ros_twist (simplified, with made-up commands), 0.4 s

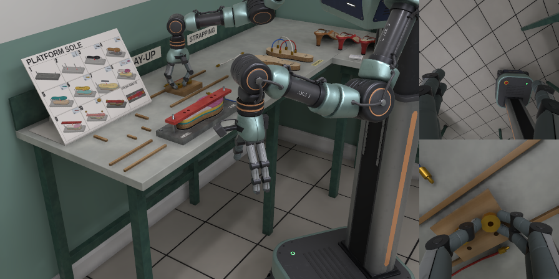R 458 -563 840, 0 0 -100, 99 11 0, 21, tips 0 -19 145, 12 20 147, -12 18 146. L 528 333 972, 0 0 -100, 0 -100 0, 126, tips 0 75 145, 12 -74 147, -12 -74 147. Base. Camera 913 1260 1584, -27 -84 -47, -95 31 -2

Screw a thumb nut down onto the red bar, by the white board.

right_twist: {linear: {x: 0.003, y: 0.010, z: 0.103}, angular: {x: 0.00, y: 0.00, z: 0.07}}
right_gripper: {position: 0.006}
right_thumb: {thumb_x: 0.000, thumb_y: 0.000, thumb_z: 0.000}
right_index: {index_x: 0.000, index_y: -0.003, index_z: 0.000}
right_middle: {middle_x: 0.000, middle_y: 0.000, middle_z: 0.000}
left_twist: {linear: {x: 0.000, y: 0.000, z: 0.000}, angular: {x: 0.00, y: 0.00, z: 0.00}}
left_gripper: {position: 0.126}
left_thumb: {thumb_x: 0.000, thumb_y: 0.000, thumb_z: 0.000}
left_index: {index_x: 0.000, index_y: 0.000, index_z: 0.000}
left_middle: {middle_x: 0.000, middle_y: 0.000, middle_z: 0.000}
cmd_vel: {linear: {x: 0.000, y: 0.000}, angular: {z: 0.000}}
